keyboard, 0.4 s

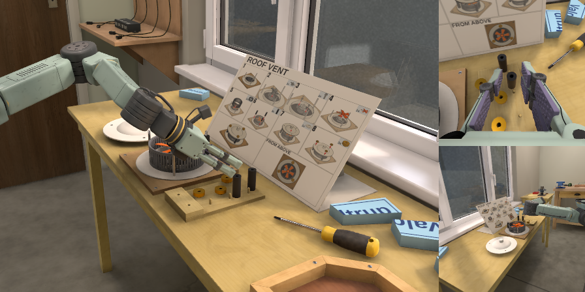R 26 464 956, 76 61 23, 29 0 -96, 31. Base. Camera 568, 0 40 92, 100 -1 0

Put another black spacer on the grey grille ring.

> d6 f31 w1
